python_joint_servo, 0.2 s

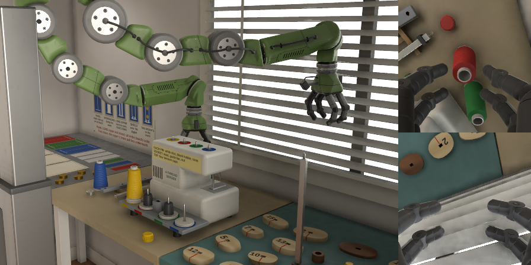R joints 32 62 19 21 143 120 38, 643 -529 332, 11 0 -99, 33 94 4, 54, tips 18 -35 135, 18 35 134, -18 34 134, -18 -35 135. L joints -21 28 21 47 140 118 -49, 584 -1 136, 0 0 -100, 86 -50 0, 43, tips 18 30 147, 18 -30 147, -18 -30 146, -18 30 147. Torso joints 836. Base. Camera -598 -1277 606, 67 71 -22, 73 -69 1
right.servo_j([0.555, 1.084, 0.337, 0.365, 2.493, 2.089, 0.656])
right.gripper.move(0.054)
right.move_thumb(0.018, -0.035, 0.135)
right.move_index(0.018, 0.035, 0.134)
right.move_middle(-0.018, 0.034, 0.134)
right.move_ring(-0.018, -0.035, 0.135)
left.servo_j([-0.372, 0.496, 0.367, 0.816, 2.449, 2.065, -0.853])
left.gripper.move(0.043)
left.move_thumb(0.018, 0.030, 0.147)
left.move_index(0.018, -0.030, 0.147)
left.move_middle(-0.018, -0.030, 0.146)
left.move_ring(-0.018, 0.030, 0.147)
torso.move(0.836)
base.move(0.000, 0.000, 0.000)

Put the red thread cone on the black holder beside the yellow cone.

right.servo_j([0.554, 1.096, 0.326, 0.361, 2.493, 2.085, 0.664])
right.move_index(0.018, 0.035, 0.135)
right.move_middle(-0.018, 0.035, 0.134)
right.move_ring(-0.018, -0.034, 0.135)
left.servo_j([-0.377, 0.519, 0.306, 0.794, 2.488, 1.971, -0.797])
left.move_index(0.018, -0.029, 0.147)
base.move(0.000, 0.000, 0.001)
